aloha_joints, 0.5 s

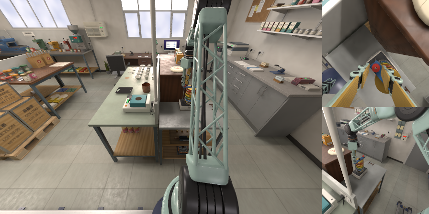R joints 48 43 75 0 62 130, 646 -673 313, 0 0 -100, 4 -100 0, 42. Torso joints 224. Base. Camera 46 154 805, 59 -50 -63, -65 -76 0
[0.829, 0.752, 1.315, 0.000, 1.074, 2.268, 0.24, 0.224, 0.000, 0.000, 0.000]

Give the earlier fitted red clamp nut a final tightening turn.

[0.834, 0.667, 1.373, -0.001, 1.105, 2.064, 0.36, 0.224, 0.000, 0.000, 0.000]
